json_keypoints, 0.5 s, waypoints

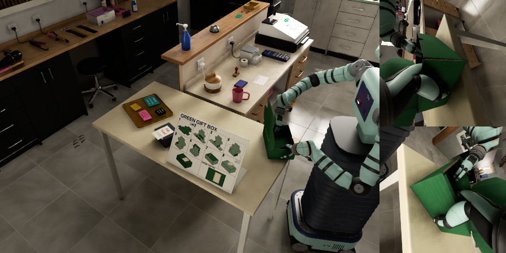R 461 -101 888, 34 2 -94, -10 100 -2, 12, tips 13 27 105, 18 52 105, 3 51 105. L 426 107 883, 52 10 -85, -17 99 2, 4, tips 11 -32 103, 18 -48 104, 4 -50 104. Base. Camera 728 1325 2113, 14 -74 -65, -99 -16 -2
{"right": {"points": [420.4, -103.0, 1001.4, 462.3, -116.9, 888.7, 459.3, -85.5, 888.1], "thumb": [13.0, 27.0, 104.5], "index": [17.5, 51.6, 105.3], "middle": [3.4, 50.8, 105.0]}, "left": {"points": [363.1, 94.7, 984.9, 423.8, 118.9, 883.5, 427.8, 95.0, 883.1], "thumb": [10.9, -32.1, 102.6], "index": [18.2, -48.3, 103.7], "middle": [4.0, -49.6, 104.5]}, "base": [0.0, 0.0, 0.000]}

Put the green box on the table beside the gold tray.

{"right": {"points": [421.5, -102.7, 1000.8, 462.7, -110.9, 887.9, 460.8, -91.0, 887.5], "thumb": [13.6, 41.4, 99.9], "index": [17.1, 40.7, 102.4], "middle": [3.4, 45.6, 103.3]}, "left": {"points": [363.1, 96.5, 974.8, 425.5, 118.7, 874.2, 428.8, 99.0, 873.9], "thumb": [14.9, -49.2, 95.6], "index": [17.4, -39.1, 100.4], "middle": [4.1, -44.0, 101.8]}, "base": [0.1, 0.0, 0.000]}
